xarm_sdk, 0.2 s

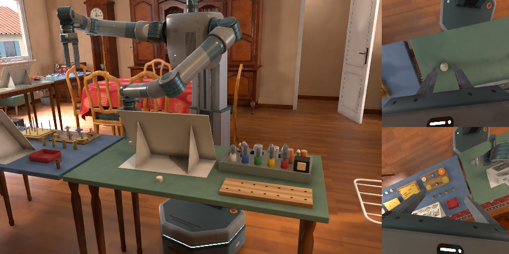R 519 -462 1236, 0 0 -100, 26 97 0, 128. L 392 -192 842, 0 0 -100, -23 97 0, 52. Base. Camera 1523 1029 1394, -78 -56 -29, -58 81 -2
right.set_servo_cartesian([518.7, -461.6, 1236.4, 180.0, -0.2, 165.0])
right.set_gripper_position(850)
left.set_servo_cartesian([392.0, -191.8, 841.9, 180.0, -0.1, -166.9])
left.set_gripper_position(348)
base.move(0.0, 0.0, 0.0)

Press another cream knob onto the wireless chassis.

right.set_servo_cartesian([518.7, -461.6, 1236.3, 180.0, -0.3, 165.0])
left.set_servo_cartesian([393.9, -194.7, 819.9, 180.0, -0.2, -166.9])
base.move(0.0, 0.1, 0.0)
